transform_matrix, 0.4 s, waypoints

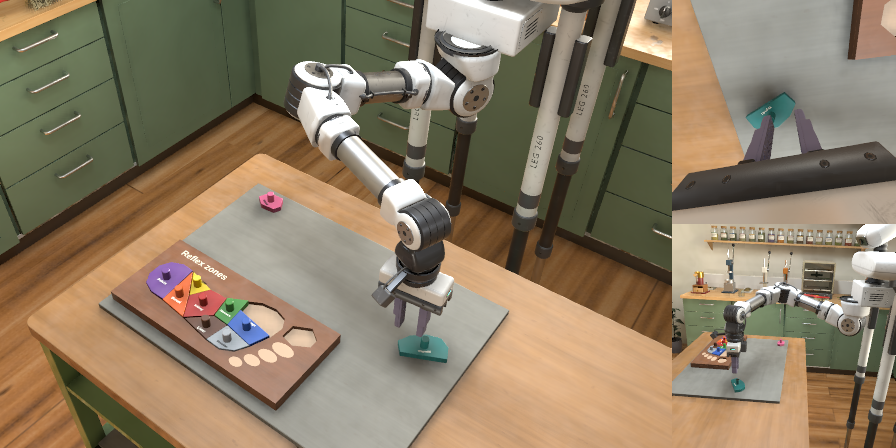R 717 197 81, 1 0 -100, 12 -99 0, 30. Base. Camera 1407 552 1000, -59 -44 -67, -60 80 1
matrix: 0.993 0.120 0.013 0.717 0.120 -0.993 0.003 0.197 0.014 -0.001 -1.000 0.081; gripper: 0.030
base: 0.000 0.000 0.000

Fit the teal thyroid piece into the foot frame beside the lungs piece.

matrix: 0.993 0.120 0.011 0.701 0.120 -0.993 0.007 0.221 0.012 -0.005 -1.000 0.074
